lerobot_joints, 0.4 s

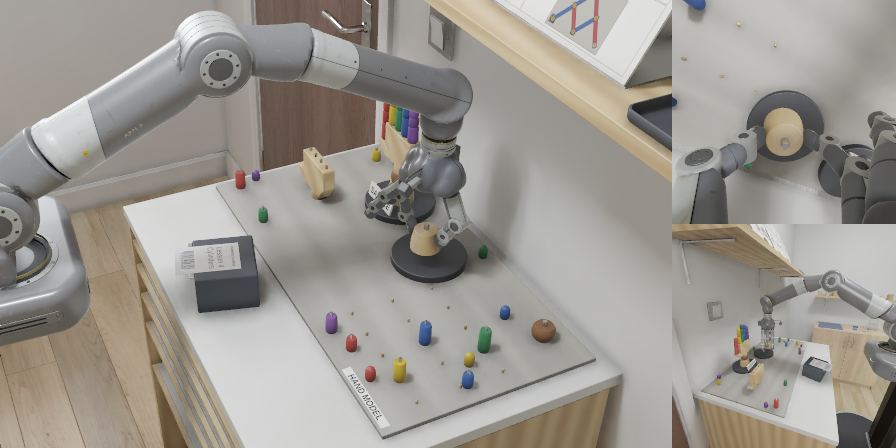R joints 3 55 0 60 -19 79 -144, 765 -25 100, -3 5 -100, -46 89 6, 40, tips 0 -33 175, 30 106 171, 0 30 177, -30 106 171. Torso joints 734. Base. Camera 100 -1262 1127, 30 75 -59, 93 -37 0
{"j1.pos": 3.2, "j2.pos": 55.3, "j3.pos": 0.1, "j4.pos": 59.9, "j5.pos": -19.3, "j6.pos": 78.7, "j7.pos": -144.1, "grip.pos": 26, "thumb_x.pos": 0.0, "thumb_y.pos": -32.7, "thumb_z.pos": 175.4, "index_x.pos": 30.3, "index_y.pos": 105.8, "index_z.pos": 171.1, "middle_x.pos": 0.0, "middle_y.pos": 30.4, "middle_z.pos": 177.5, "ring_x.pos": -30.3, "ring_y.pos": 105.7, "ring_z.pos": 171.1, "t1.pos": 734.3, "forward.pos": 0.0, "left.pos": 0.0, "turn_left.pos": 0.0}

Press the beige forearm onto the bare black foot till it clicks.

{"j1.pos": 1.9, "j2.pos": 60.4, "j3.pos": 1.1, "j4.pos": 52.6, "j5.pos": -21.6, "j6.pos": 81.7, "j7.pos": -148.6, "grip.pos": 17, "thumb_x.pos": 0.0, "thumb_y.pos": -4.0, "thumb_z.pos": 164.8, "index_x.pos": 30.3, "index_y.pos": 101.2, "index_z.pos": 173.4, "middle_x.pos": 0.0, "middle_y.pos": -12.5, "middle_z.pos": 158.5, "ring_x.pos": -30.3, "ring_y.pos": 97.8, "ring_z.pos": 175.2, "t1.pos": 734.4, "forward.pos": 0.1, "left.pos": 0.0, "turn_left.pos": 0.0}
